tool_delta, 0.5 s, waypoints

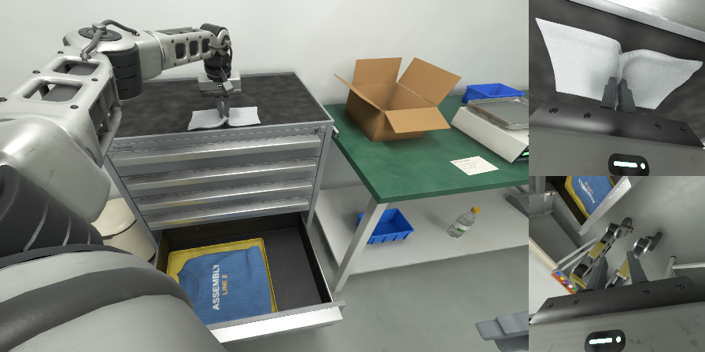R 338 395 91, -58 81 4, 80 57 -19, 35. L -125 329 659, -3 99 17, -99 0 -17, 7. Base. Head 40 42. Camera 939, 0 67 74, 100 0 0

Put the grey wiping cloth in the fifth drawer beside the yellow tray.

R501500500500500500500 L499500490500500500498 B500500500
